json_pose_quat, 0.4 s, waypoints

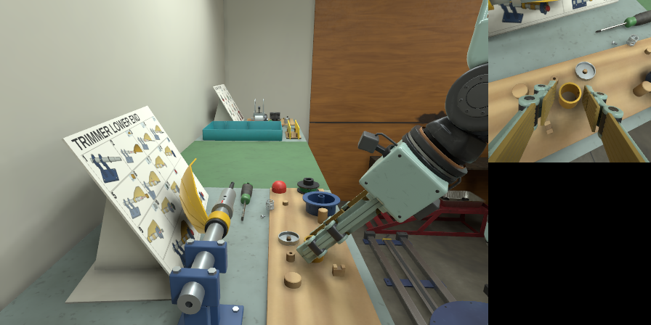R 744 387 44, 55 -32 -77, -49 -87 1, 50. Base. Camera 833 904 347, 9 -96 -28, -100 -9 -1
{"arm": {"position": [0.744, 0.387, 0.044], "rotation": [0.091, 0.911, -0.234, 0.328], "gripper": 0.050}, "base": [0.000, 0.000, 0.000]}

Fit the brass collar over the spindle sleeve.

{"arm": {"position": [0.729, 0.387, 0.070], "rotation": [0.056, 0.961, -0.079, 0.259]}}
